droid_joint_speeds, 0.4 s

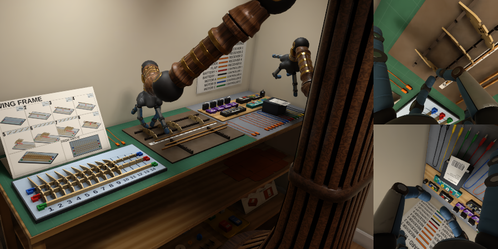R joints 45 -2 -3 125 0 -83 -110, 519 -622 1008, 49 -42 -77, 42 88 -22, 37, tips 0 -29 163, 146 0 157, 0 28 163, -146 0 158. L joints 40 42 -76 76 41 -88 120, 717 222 832, 0 0 -100, 0 -100 0, 10, tips 0 14 178, 146 0 158, 0 -15 179, -145 0 159. Torso joints 504. Base. Camera -478 1077 1483, 67 -62 -40, -66 -75 5

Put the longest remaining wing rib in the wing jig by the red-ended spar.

[0.00, 0.00, 0.00, 0.00, 0.00, 0.00, 0.00, 0.81, 0.000, 0.000, 0.000, 0.000, 0.000, 0.000, 0.000, 0.000, 0.000, 0.000, 0.000, 0.000, -0.01, -0.03, 0.00, -0.06, -0.03, 0.06, -0.03, 0.95, 0.000, 0.000, 0.000, 0.000, 0.000, 0.000, 0.000, 0.000, 0.000, 0.000, 0.000, 0.000, 0.000, 0.000, 0.000, 0.000]
